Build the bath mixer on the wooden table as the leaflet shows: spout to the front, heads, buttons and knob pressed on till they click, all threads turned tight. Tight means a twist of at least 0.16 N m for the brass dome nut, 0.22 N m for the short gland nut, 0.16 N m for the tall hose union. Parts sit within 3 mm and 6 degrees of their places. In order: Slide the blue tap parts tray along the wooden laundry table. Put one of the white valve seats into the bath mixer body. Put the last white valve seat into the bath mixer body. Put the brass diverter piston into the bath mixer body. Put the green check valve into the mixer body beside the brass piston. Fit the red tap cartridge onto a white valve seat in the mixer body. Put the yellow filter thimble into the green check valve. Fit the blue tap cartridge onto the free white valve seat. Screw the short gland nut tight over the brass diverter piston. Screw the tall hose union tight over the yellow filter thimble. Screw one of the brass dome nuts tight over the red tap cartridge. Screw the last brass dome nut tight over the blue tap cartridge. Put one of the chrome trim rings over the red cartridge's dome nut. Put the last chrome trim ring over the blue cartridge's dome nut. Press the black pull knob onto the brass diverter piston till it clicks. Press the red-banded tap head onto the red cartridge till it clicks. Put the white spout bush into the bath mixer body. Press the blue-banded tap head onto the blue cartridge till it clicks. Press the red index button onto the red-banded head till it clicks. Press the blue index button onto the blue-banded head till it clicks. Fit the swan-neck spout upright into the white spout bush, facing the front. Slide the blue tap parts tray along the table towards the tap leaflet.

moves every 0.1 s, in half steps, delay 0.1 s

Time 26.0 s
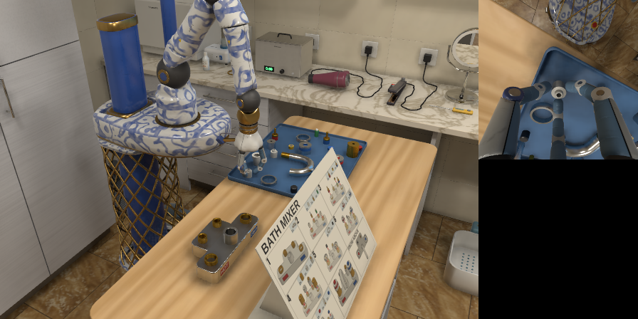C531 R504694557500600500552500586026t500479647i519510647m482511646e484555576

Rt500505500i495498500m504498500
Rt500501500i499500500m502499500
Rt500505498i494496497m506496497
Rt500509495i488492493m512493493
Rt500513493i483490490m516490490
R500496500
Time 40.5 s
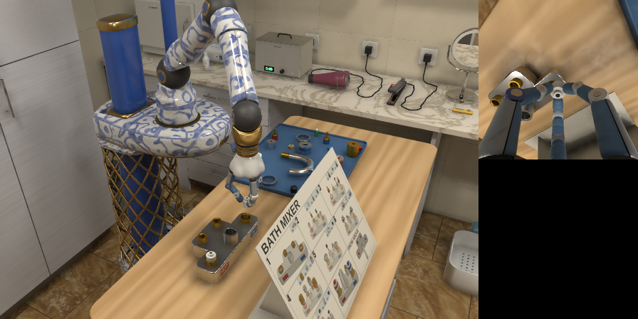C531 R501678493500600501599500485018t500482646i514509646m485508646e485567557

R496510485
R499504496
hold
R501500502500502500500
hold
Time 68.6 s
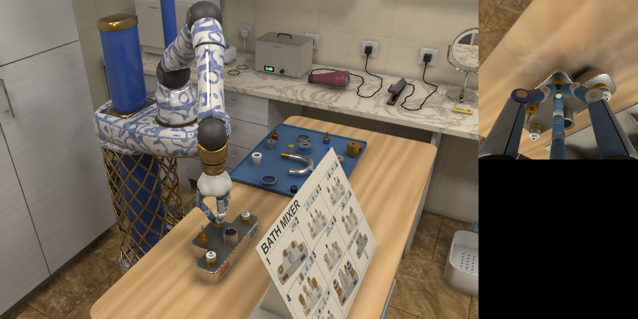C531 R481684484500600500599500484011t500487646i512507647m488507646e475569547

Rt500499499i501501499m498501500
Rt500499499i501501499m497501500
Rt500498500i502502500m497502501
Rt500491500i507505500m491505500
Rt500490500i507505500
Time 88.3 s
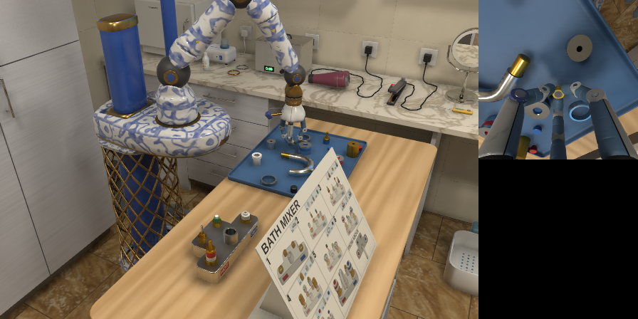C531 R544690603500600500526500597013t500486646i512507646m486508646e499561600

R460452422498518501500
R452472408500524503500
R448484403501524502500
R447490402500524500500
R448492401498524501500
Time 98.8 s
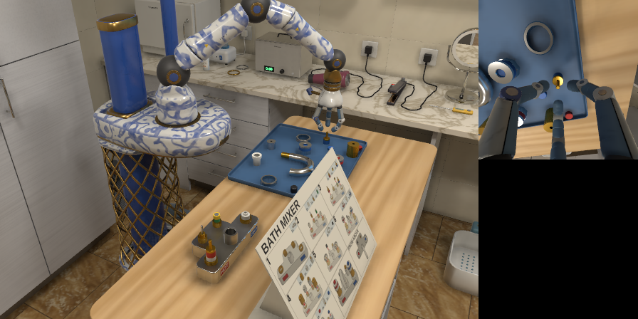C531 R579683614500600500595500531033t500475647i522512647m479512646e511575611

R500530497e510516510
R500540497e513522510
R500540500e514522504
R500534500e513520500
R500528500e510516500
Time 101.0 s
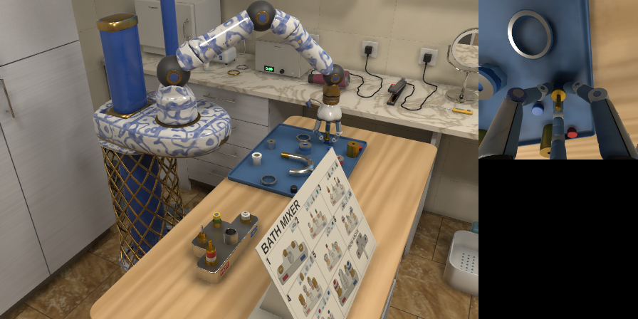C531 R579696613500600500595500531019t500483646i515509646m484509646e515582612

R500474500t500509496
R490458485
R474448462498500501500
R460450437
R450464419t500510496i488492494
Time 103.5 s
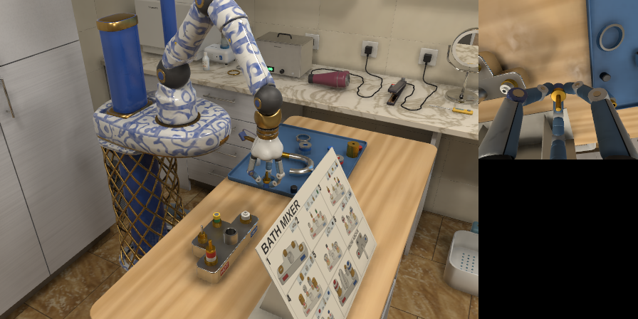C531 R515675511500600500595500531019t500483646i515509646m484509646e480560562

R446498417
R455504428
R467510447
R481512469i488492494m512493494
R492510486
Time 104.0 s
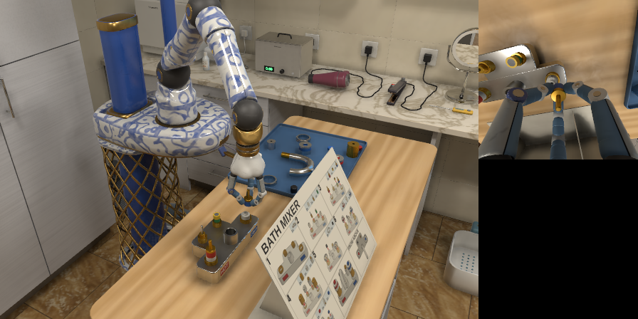C531 R502675491500600501595500531019t500483646i515509646m484509646e475565551

Rt500510496
hold
hold
hold
R500500500
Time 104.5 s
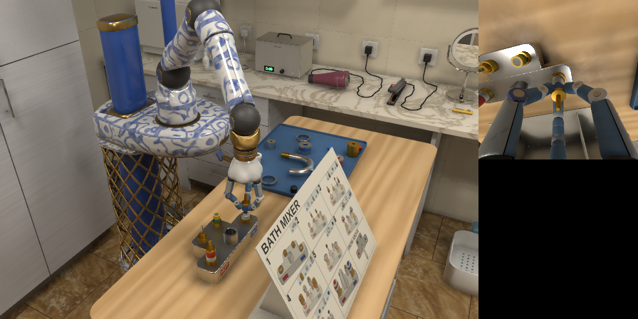C531 R501677489500600500595500531019t500483647i515509646m484509646e475566549

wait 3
R500500500
R500502500
R498504501
R498506501
R500506500
R500506500
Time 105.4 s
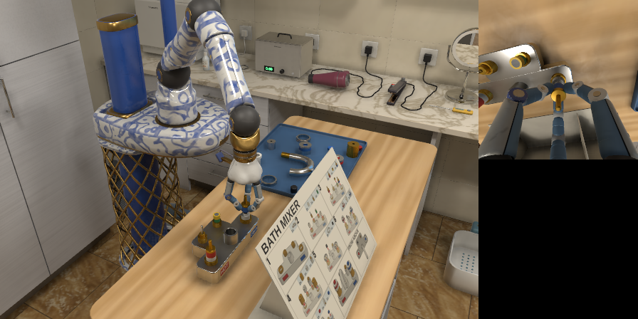C531 R501678489500600500595500531019t500483647i515509646m484509646e475567549

R500508500
R500508500
R500508500
R500508500
R500508500
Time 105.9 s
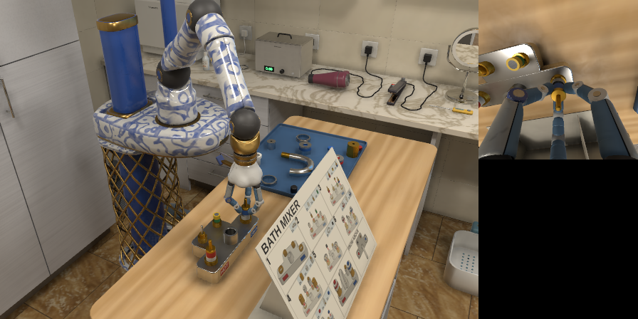C531 R501680489500600500595500531019t500483647i515509646m484509646e475568548

R500508500
R500506500
hold
Rt500510495m513492493
Rt500512494i486491492m515491492
Rt500513494i484490491m516491491
Rt500506497i492495496m508495496
Rt500499500i500500501m500499500
Rt500499500i501500500m499500500
Rt500499500i501501500m499501500
Rt500498500i502501499m498501500
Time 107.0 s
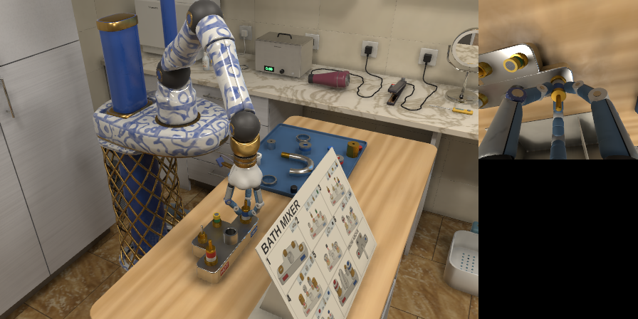C531 R501682489500600500595500531022t500482647i517510647m483510646e476568548

Rt500497500i502501500m498501500
Rt500491500i507504500m492504500
Rt500490500i508505500m492505500
Ri507504500m494503500
hold
hold
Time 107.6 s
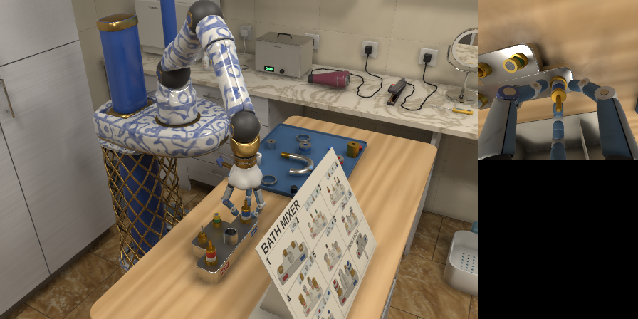C531 R501682489500600500595500531041t500471647i524514647m475515646e476568547

hold
R500490500
R500474500
R501454507e498478522
R504434520500496500500e493464536
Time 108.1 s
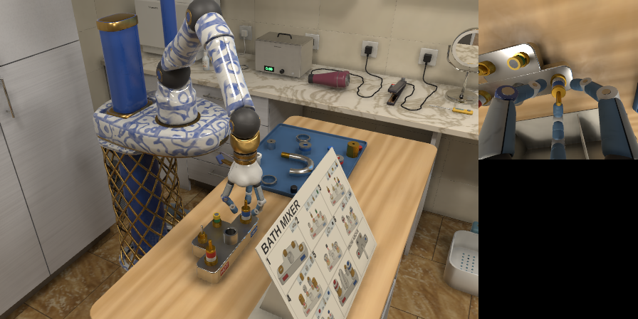C531 R501678489500600500595500531043t500470647i526515647m474515646e475567548

R510436541500488500500e488458546
R514454566500474500500e486456550
R517478581501464502500e487460551
R519496587501462502500
R520506589503462500500
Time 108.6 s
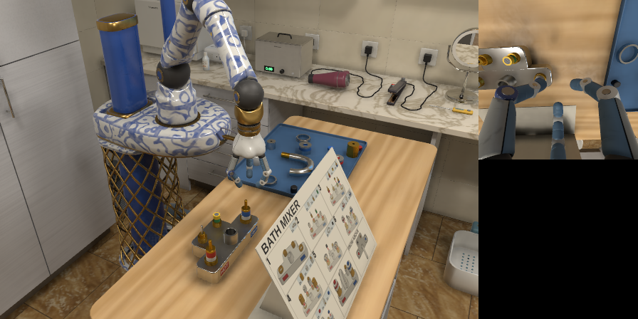C531 R504667504500600499587501550043t500470647i526515647m474515646e472556561

R519512590503462500500
R519514590501462502500
R519516590500462500500
R519516590502464499500
R519514590503462500500
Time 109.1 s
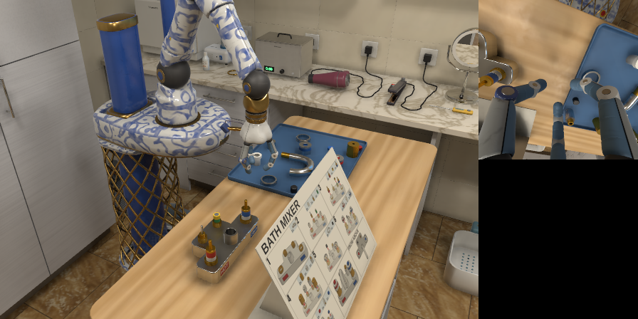C531 R509670528500600499564501577043t500470647i526515647m474515646e471551571

R519514587501462502500
R519516587500462500500
R520516589502462499500
R519514590503462500500
R519514587503464500500
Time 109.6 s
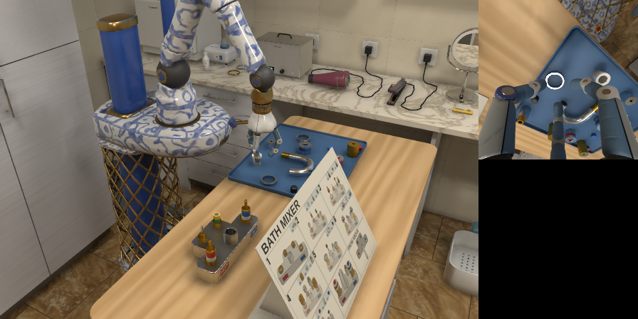C531 R515674552500600499533501594043t500470647i526515647m474515646e471548578

R519516587500464500500
R520516589500462500500
R519514590502462499500
R519514587502462499500
R519516587502462499500
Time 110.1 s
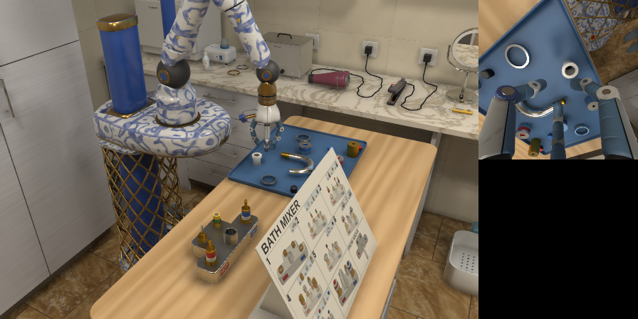C531 R520679577500600499499501600043t500470647i526515647m474515646e475548585

R519518587501462502500
R519518587501462502500
R518520583502466499500
R515524573502468499500e532514530
R511522555502476499500
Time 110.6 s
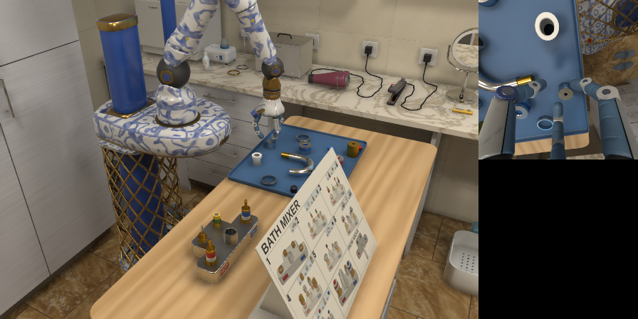C531 R525684600500600500465500594043t500470647i526515647m474515646e483551592

R507520531
R503514513
hold
hold
hold
hold
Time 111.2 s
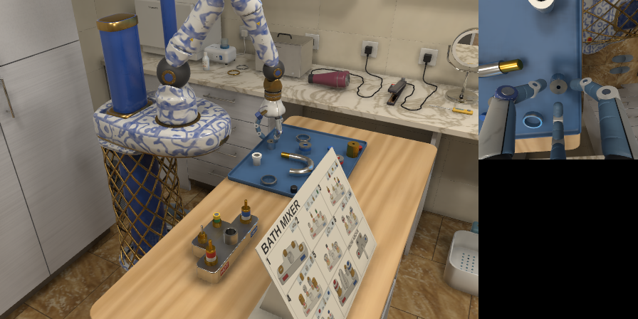C531 R527688606500600500458500591043t500470647i526515647m474515646e489554596

hold
R500512500
R501524502
R501526502
R500522500
R499516498
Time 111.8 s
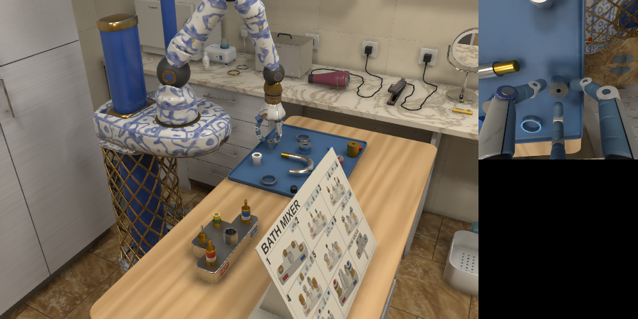C531 R527692606500600500458500591043t500470647i526515647m474515646e492556596

R500512500
hold
hold
hold
Rt500506500i495497500m504498500
Rt500511500i490494500m509495500
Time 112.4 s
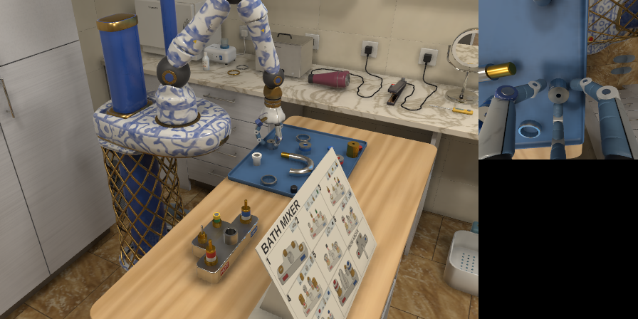C531 R527694606500600500458500591043t500470647i526515647m474515646e494557597

Rt500508500i493496500m507496500
Rt500507498i490494496m509495497
Rt500513493i482489489m518490490
Rt500519489i476486484m524487485
R499490498
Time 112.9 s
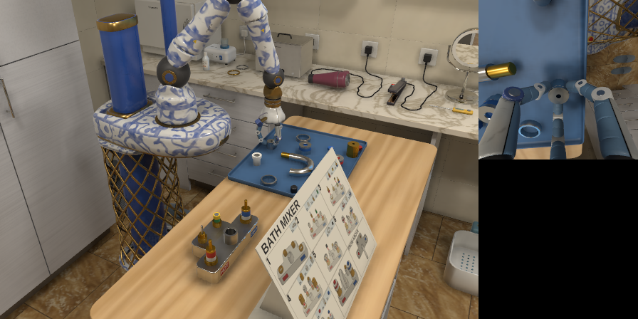C531 R527694606500600500458500591028t500478646i519511646m480511646e494557597

R499474498i476487486m524487486
R493458482t500518491i475486485
R485448459500502500500i475486484m525486485
R473450432500506500500t500520490i473485483m527485483
R465462412501510502500t500522488i470483480m529484480
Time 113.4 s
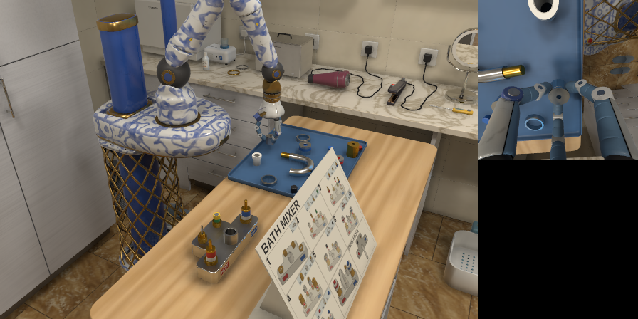C531 R525686602500600500459500591027t500480645i519511646m480511646e486552593

R462474402501514502500t500524487i469482478m531483479
R460484399498514501500
R460486399498514501500
R458486397498514501500t500523487
R460488396500514500500
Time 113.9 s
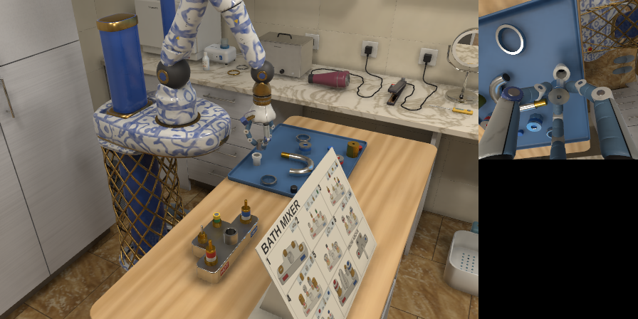C531 R515679576500600500470500595026t500480645i519511646m481511645e473547583

R461488398500514500500
R461486398498514501500
R461486398498514501500
R461488398498514501500
R461488398498514501500
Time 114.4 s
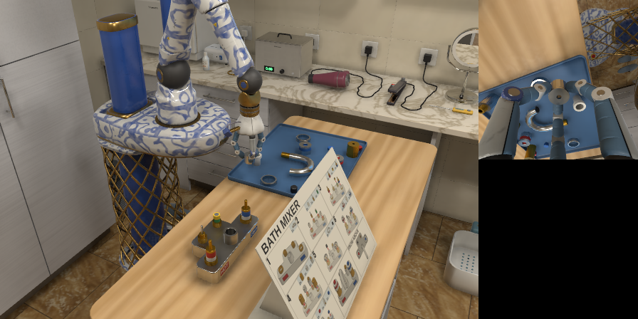C531 R504676548500600501482499598026t500480645i519511646m481511645e464547574

R460488396498514501500e489508470
R460486399497514500500
R461486398497514500500
R460488396498516501500
R461488398500516500500
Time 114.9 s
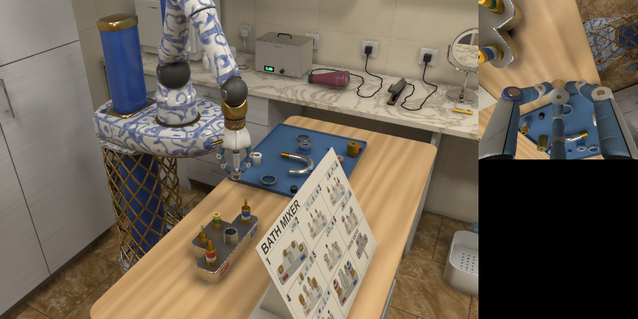C531 R493673521500600500495500600026t500480645i519511646m481511645e460550565

R461488398500514500500
R460488396497514500500
R460488396497514500500
R461488398498514501500
R461490401498514501500
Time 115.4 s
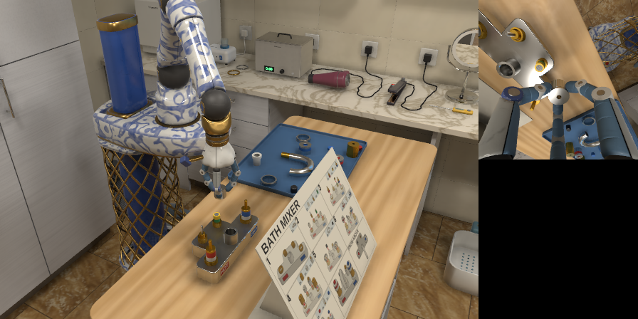C531 R482669493500600501509499600026t500480645i519511646m481511645e457557552

R463494406497512500500
R469500420497510500500
R479506442497508500500
R488512466
R493510485
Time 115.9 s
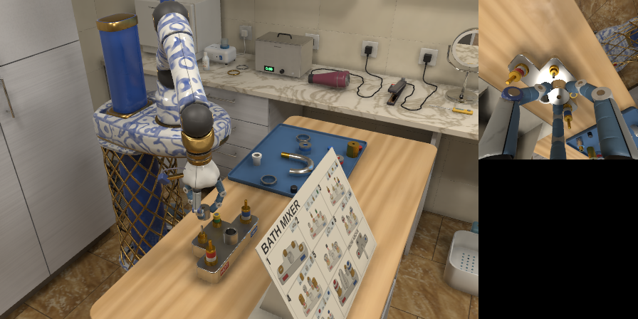C531 R473669470500600500519500598026t500480645i519511646m481511645e454568540

R498504494t500523488i468483478m531484478
hold
hold
hold
hold
hold
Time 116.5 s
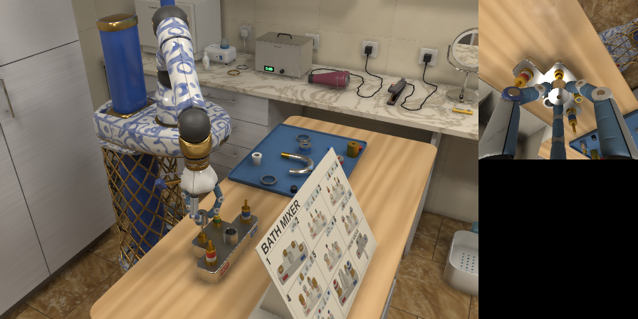C531 R472670468500600499520501598026t500480645i519511646m481511645e454570538

hold
R498500501
R498504501
R500506500
R500506500
R500506500
R498508501
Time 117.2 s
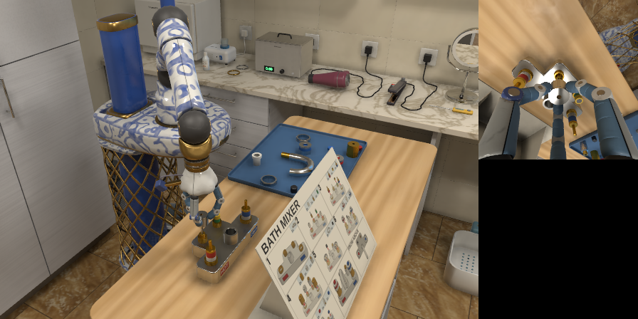C531 R472671468500600499520501598026t500480645i519511646m481511645e454570538

R498510501
R500510500
R500510500
R501510502
R501510502
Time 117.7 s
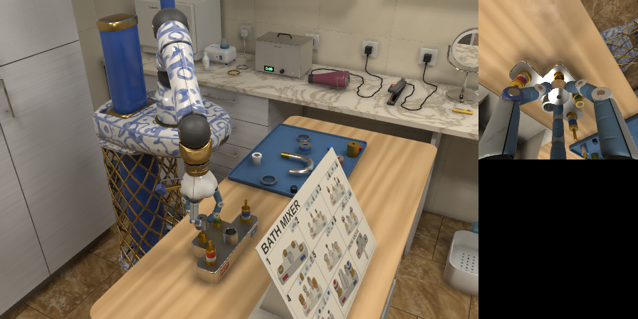C531 R472674468500600500520500598026t500480645i519511646m481511645e454571537

R500510500
R499510498
R500510500
R500510500
R500512500
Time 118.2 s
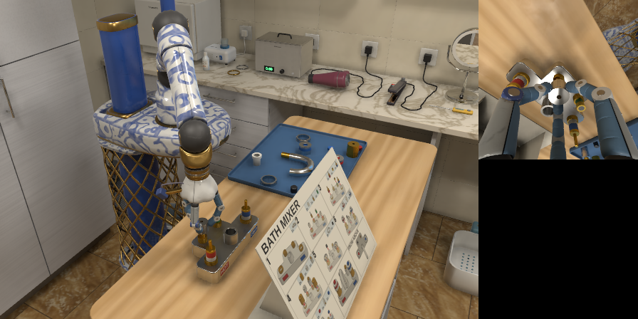C531 R472677468500600500520500598026t500480645i519511646m481511645e454572536

R500512500
R500510500
R500510500
R500510500
R500510500
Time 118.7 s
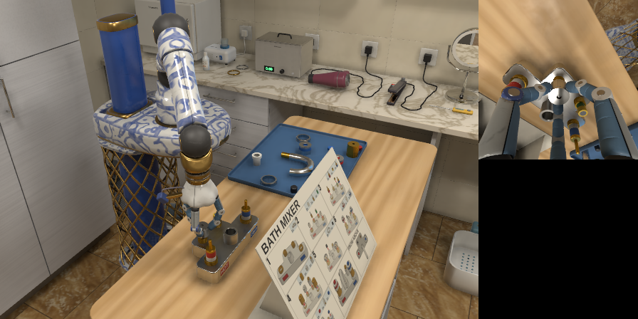C531 R472681468500600500520500598026t500480645i519511646m481511645e454574535

R500510500
R500510500
R500510500
R500510500
R501510502
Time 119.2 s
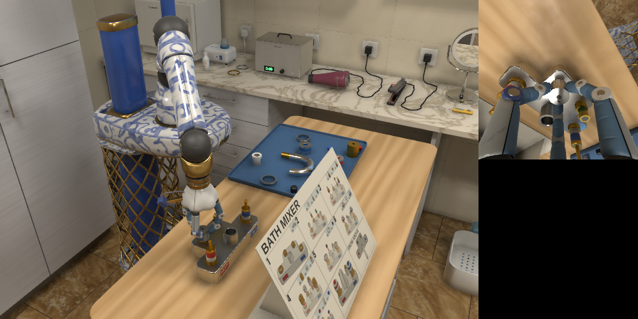C531 R472684468500600500520500598026t500480645i519511646m481511645e455575534

R500508500
R501504502i467484478
hold
hold
R500504500502546499500
R500504500500592500500
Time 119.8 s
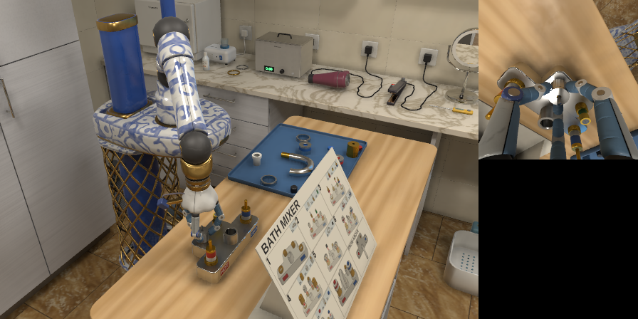C531 R472685468500600499524501597026t500480645i519511646m481511645e455576534

R500504500501608502500e539502507
R498504501501610502500
R500504503500612500500
R500504503500612500500
R500504503501612502500
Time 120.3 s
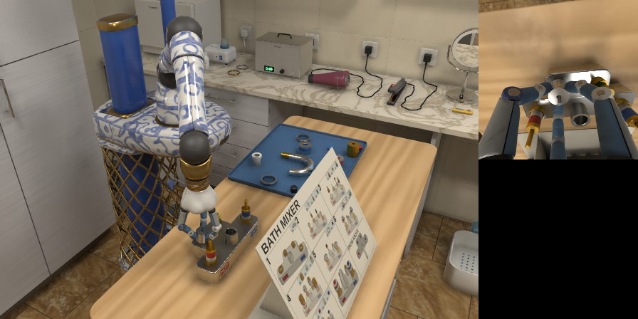C531 R472685468500600500594500534026t500480645i519511646m481511645e463576535

R501504502501614502500
R501504502500612500500
R501504502500612500500
R501504502501612502500
R501504502501612502500e538516508
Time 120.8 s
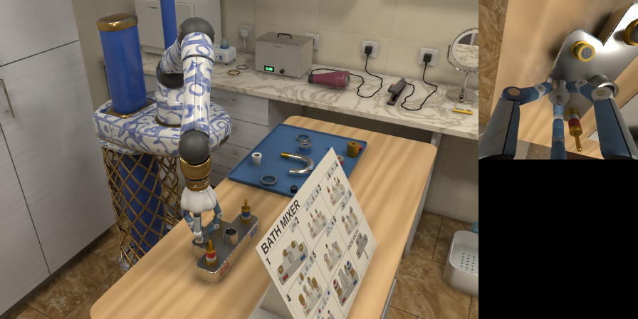C531 R472685469500600500578500437026t500480645i519511646m481511645e470577537

R501504502500612500500
R501504502500612500500
R500504500501612502500
R500504500501612502500
R500504500500612500500
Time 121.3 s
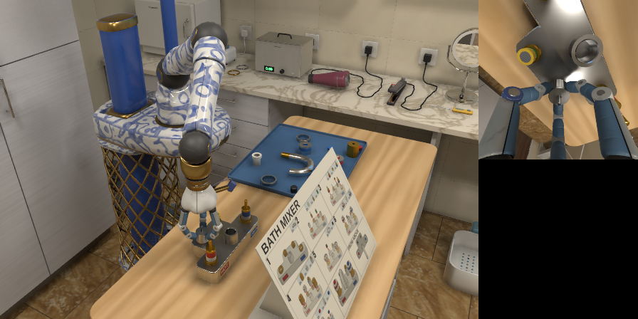C531 R472685469500600500486500401026t500480645i519511646m481511645e479581539

R500504500500612500500e533522506
R500504500501612502500
R502504499501612502500
R500504500500612500500
R500504500500612500500
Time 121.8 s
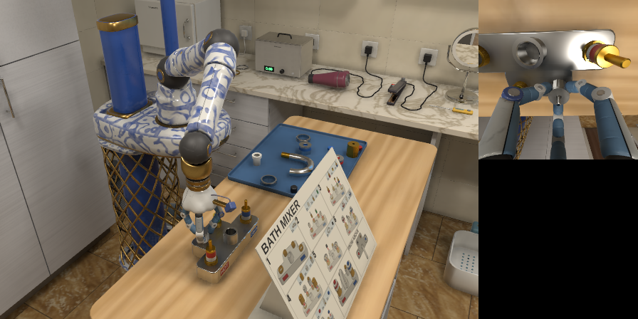C531 R472685469500600500408500460026t500480645i519511646m481511645e486586540

R499504498501612502500
R499504498501612502500t500522488i467485477
R499504498501612502500e525530503
R499504498500612500500
R499504498500612500500
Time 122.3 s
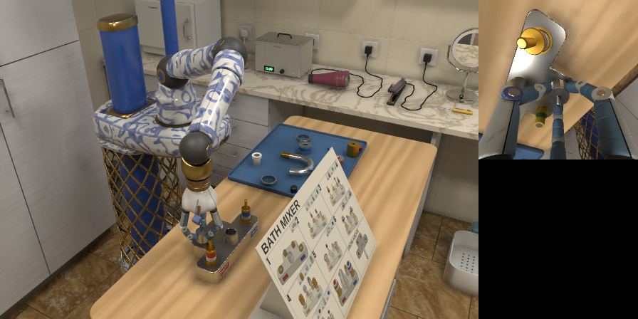C531 R472685469500600500418500557026t500480645i519511645m481511645e492591542

R499504498500604500500
R500504500501568502500
hold
hold
R500502500
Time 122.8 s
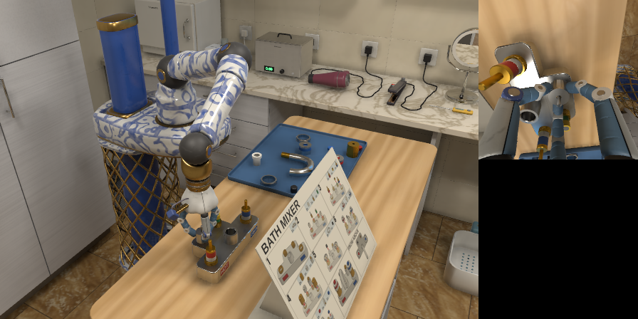C531 R472685468499600500465500593026t500480645i518511645m481511645e495595542

R500500500
hold
R500500500
hold
Rt500519490i472486482m528486482
R500502500500498500500t500508496i487494494m513494494
R500504500500494500500t500499500i500500501m500500501
R500504500500482500500t500499500i501500500m499500500
R500504500500468500500t500499500i501501500m499501500
R500502500499440498500t500498500i501501499m499501499
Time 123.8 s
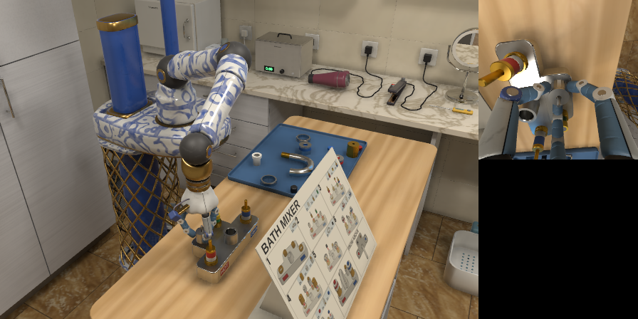C531 R472685468499600500456500590031t500478645i520513646m478511646e494595542

R501500502499412498500t500496500i503502500m497503500
R501498502500396500500t500494500i505502500m496503500
R501498502500394500500t500495501m497503501e485482497
R498500501500394500500t500496501
R498500501500392500500m499501501
